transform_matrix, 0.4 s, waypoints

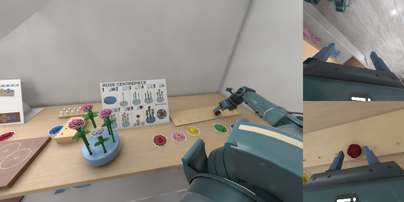R 206 -828 59, 44 -22 -87, -46 -89 -1, 61. L 338 331 189, 0 0 -100, 0 100 0, 110. Base. Head -43 30. Camera 96 -61 477, 64 -59 -50, -68 -73 0
right matrix: 0.770 -0.458 0.444 0.206 -0.402 -0.889 -0.220 -0.828 0.495 -0.009 -0.869 0.059; gripper: 0.061
left matrix: -1.000 -0.001 0.000 0.338 -0.001 1.000 -0.001 0.331 0.000 -0.001 -1.000 0.189; gripper: 0.110
base: 0.000 0.000 0.000
head: -0.746 0.519

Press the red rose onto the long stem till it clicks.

right matrix: 0.770 -0.459 0.443 0.206 -0.403 -0.889 -0.220 -0.828 0.495 -0.009 -0.869 0.031
head: -0.745 0.520
